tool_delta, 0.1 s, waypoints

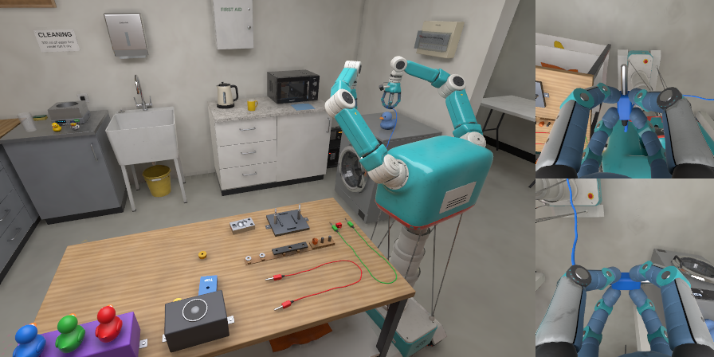R 657 443 1522, 0 100 1, 33 -1 94, 17, tips 0 -15 122, 16 0 122, 0 16 123, -16 0 122. L 395 445 1401, 0 100 0, 31 0 95, 17, tips 0 15 122, 15 0 122, 0 -16 123, -16 0 122. Base. Camera 829, 0 51 86, 100 1 0

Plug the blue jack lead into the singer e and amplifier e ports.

R501501500500500500485t499523485i461502460m498459454r540502461 L500501501501500500486t501475484i459496459m502542455r539496463 B544503444
